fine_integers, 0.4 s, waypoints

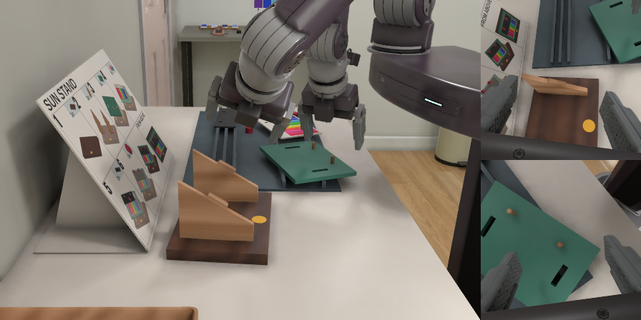R 250 -89 93, -29 -29 -91, -71 70 0, 94. L 480 45 186, -6 -73 -68, -88 36 -31, 94. Base. Camera 711 793 443, -27 -88 -38, -96 29 1
25048,-8921,9283,10594,-25249,2264,9400,47973,4500,18622,12673,-21853,9056,9400,0,0,0

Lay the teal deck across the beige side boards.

24644,-9515,8281,10574,-25206,2297,6011,47970,4499,18622,12674,-21850,9054,9400,-12,11,1
